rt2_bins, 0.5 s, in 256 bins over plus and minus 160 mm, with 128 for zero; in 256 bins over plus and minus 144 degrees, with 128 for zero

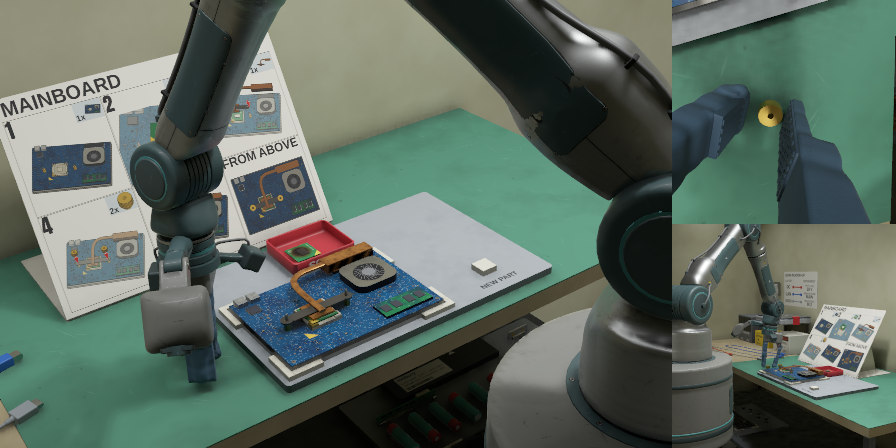R 353 392 22, -12 3 -99, -97 23 13, 28. Camera -554 439 710, 85 -20 -49, -26 -96 -5

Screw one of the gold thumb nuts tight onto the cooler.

0 129 127 124 128 128 128 176
